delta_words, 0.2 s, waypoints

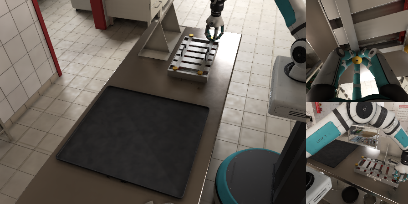R 334 873 1467, 0 100 0, -5 0 100, 21, tips 0 -18 146, 17 -5 146, 11 15 146, -11 15 146, -18 -6 146. Base. Camera 933, -3 69 72, 100 4 0

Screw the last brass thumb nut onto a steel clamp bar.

R up 3 cw 27 close 15t500509495i489504494m490489492r508489493l512507493 B500499500
